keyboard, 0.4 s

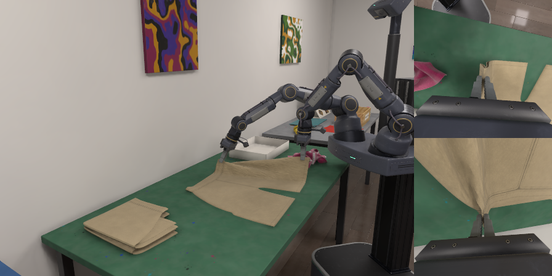R 70 545 1673, -42 91 3, -43 -17 -88, 4. L 472 496 1544, -1 100 -2, -48 -2 -88, 6. Base. Camera 1416, 0 24 97, 100 2 0

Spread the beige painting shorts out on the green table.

R> a9 r18 s15 k3 j3 x4 L> a16 r34 s29 k1 j1
